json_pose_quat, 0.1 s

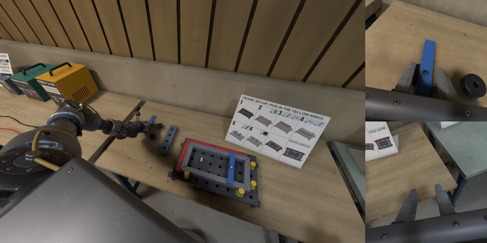R 365 -501 184, 79 0 -61, 0 -100 0, 34. L 593 586 16, 80 20 -57, 25 -97 0, 40. Base. Camera 120 40 727, 61 35 -72, 50 -87 0
{"right": {"position": [0.365, -0.501, 0.184], "rotation": [0.000, 0.898, -0.002, 0.439], "gripper": 0.034}, "left": {"position": [0.593, 0.586, 0.016], "rotation": [0.058, -0.878, -0.112, -0.462], "gripper": 0.040}, "base": [0.000, 0.000, 0.000]}

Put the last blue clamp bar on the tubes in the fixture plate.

{"left": {"rotation": [0.059, -0.879, -0.106, -0.461], "gripper": 0.000}}
